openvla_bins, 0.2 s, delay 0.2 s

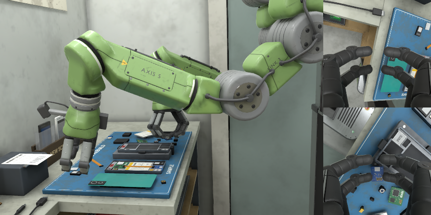R 27 102 1040, 9 100 3, -89 9 -44, 10, tips 18 -14 129, 18 12 128, -18 17 131, -18 -17 130. L -183 126 714, -19 88 42, -1 -43 90, 17, tips 18 18 130, 18 -15 131, -18 -15 131, -18 15 131. Base. Camera 349, -5 -98 -19

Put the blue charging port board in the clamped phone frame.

127 130 118 122 73 118 19 128 128 128 128 128 128 128 128 128 128 128 128 128 128 128 128 128 128 17 128 127 128 128 128 128 128 128 128 128 128 128 128 128 128
